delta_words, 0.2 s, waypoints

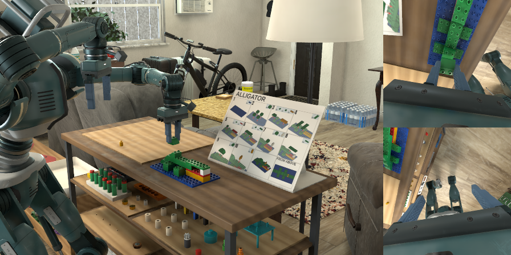R -274 263 1242, 0 100 0, -18 0 -98, 110. L -74 472 1528, -1 100 1, -74 0 -67, 30. Base. Camera 590, 0 27 96, 100 1 0

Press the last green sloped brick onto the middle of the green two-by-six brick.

R tipaway 0 L right 23 down 7 near 29 cw 2 close 30 B500500500
